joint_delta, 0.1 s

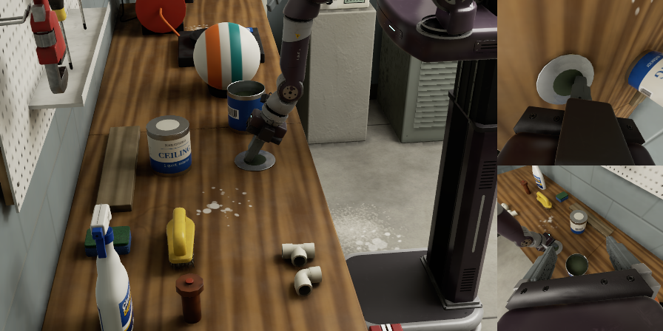R joints 1 0 41 110 116 37 15, 489 -72 1232, 62 54 -57, 75 -62 23, 94. L joints -4 67 27 80 -1 -22 90, 529 152 879, 46 -4 -89, 88 -8 46, 0. Torso joints 903. Camera 643 1696 1795, -6 -85 -52, -100 8 -2

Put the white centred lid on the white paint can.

R500499507494500500500500 L507504509557472412501500 T501
